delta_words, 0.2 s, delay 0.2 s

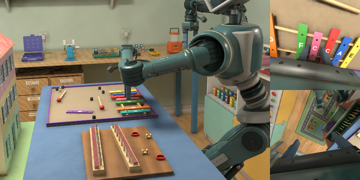R 297 277 1951, 0 100 0, -55 0 -84, 110. L -42 469 1615, -1 100 0, -19 0 98, 38. Base. Camera 505, 0 26 96, 100 2 0

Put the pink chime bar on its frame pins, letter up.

L down 9 near 1 tipaway 0 B500500500
